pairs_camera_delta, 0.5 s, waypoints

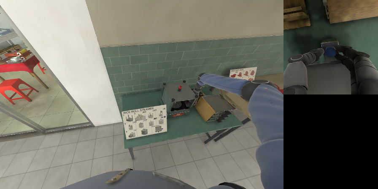R 582 92 1133, 0 70 71, -2 71 -70, 35, tips 0 -32 176, 15 26 178, -15 26 178. Base. Camera 975, -1 -70 -72

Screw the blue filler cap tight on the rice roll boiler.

position x=+0 y=+0 z=+0 rotation rx=+0.2 ry=-37.3 rz=-38.7 grip=+3 thumb thumb_x=+0 thumb_y=+2 thumb_z=+1 index index_x=+0 index_y=+4 index_z=+0 middle middle_x=+0 middle_y=+4 middle_z=+0 | base forward=+0 left=+0 turn_left=+0.0
